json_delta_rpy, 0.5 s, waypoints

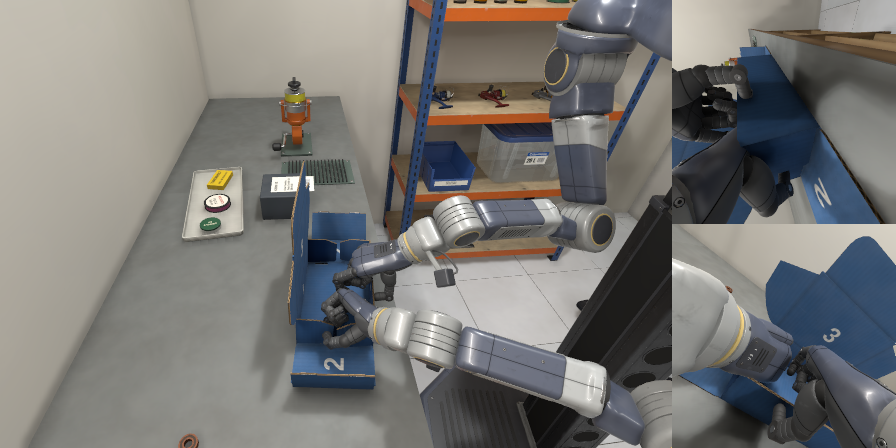R 463 43 59, 21 0 -98, 98 2 21, 28, tips 16 17 107, 16 77 108, 6 44 74, -10 40 66, -21 39 60. L 534 105 30, 81 9 -57, -11 99 -1, 0, tips 15 -35 107, 20 -48 106, 6 -46 61, -10 -42 56, -22 -42 51. Base. Camera 487 532 616, 4 -79 -61, -100 -6 1

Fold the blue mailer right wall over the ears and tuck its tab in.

{"right": {"position": {"x": -26.1, "y": -25.9, "z": 30.4}, "rotation": {"roll": -0.6, "pitch": -4.1, "yaw": 8.6}, "grip": 0.24, "thumb": {"thumb_x": 0.6, "thumb_y": 1.1, "thumb_z": -0.4}, "index": {"index_x": 0.2, "index_y": -2.7, "index_z": -0.2}, "middle": {"middle_x": -1.0, "middle_y": 0.0, "middle_z": 0.0}, "ring": {"ring_x": -1.0, "ring_y": 0.0, "ring_z": 0.0}, "little": {"little_x": 1.0, "little_y": 0.0, "little_z": 0.0}}, "left": {"position": {"x": 0.9, "y": -1.3, "z": -12.0}, "rotation": {"roll": 0.1, "pitch": -0.6, "yaw": -0.4}, "thumb": {"thumb_x": 3.2, "thumb_y": -13.6, "thumb_z": -7.7}, "index": {"index_x": 1.7, "index_y": 10.7, "index_z": -7.1}, "middle": {"middle_x": 0.2, "middle_y": 0.9, "middle_z": 2.5}, "ring": {"ring_x": -0.1, "ring_y": -0.2, "ring_z": -0.1}, "little": {"little_x": 0.3, "little_y": 0.0, "little_z": -0.1}}, "base": {"forward": 0.1, "left": 0.1, "turn_left": 0.0}}
